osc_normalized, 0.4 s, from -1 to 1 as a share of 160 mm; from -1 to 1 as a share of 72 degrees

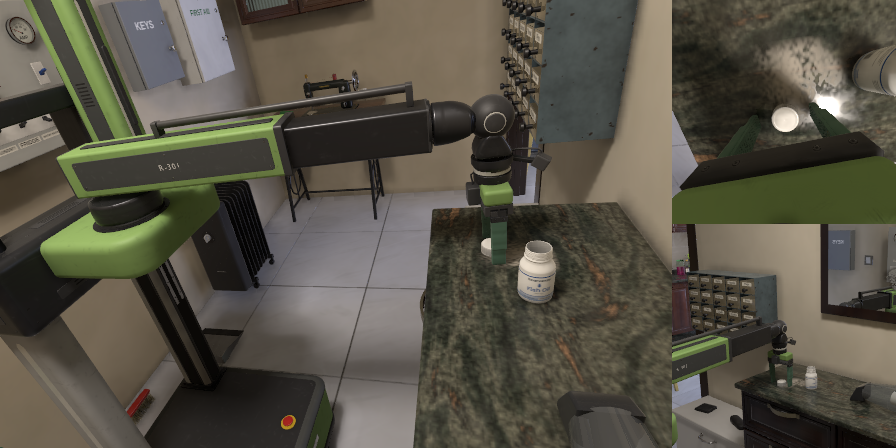R 802 82 14, 4 0 -100, 11 -99 0, 84. Camera 734 -611 474, -30 82 -48, 95 24 -17

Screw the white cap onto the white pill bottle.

[-0.001, -0.003, -0.001, -0.005, 0.012, -0.001, -0.53]
